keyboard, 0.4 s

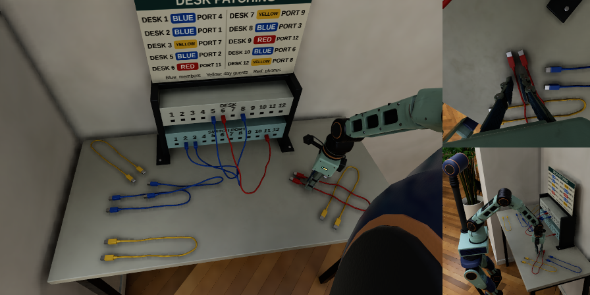R 330 786 501, -7 100 4, 49 0 87, 19. Base. Camera 820, 1 77 64, 100 -2 0

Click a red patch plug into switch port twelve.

> d1 f11 l1
